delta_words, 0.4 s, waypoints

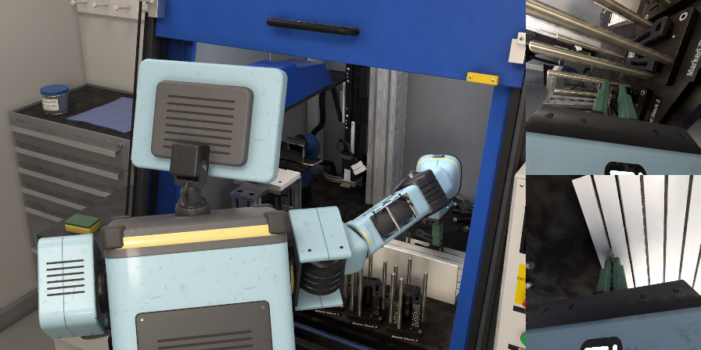R 459 1031 1837, 4 100 -2, -55 0 -84, 2. L -5 1012 1693, 57 28 77, -9 95 -29, 16. Base. Camera 1083, -1 41 91, 100 2 0

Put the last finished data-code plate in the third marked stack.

R up 35 near 1 tipaway 0 close 2 L right 6 up 2 near 15 tipleft 1 close 1 B500500500
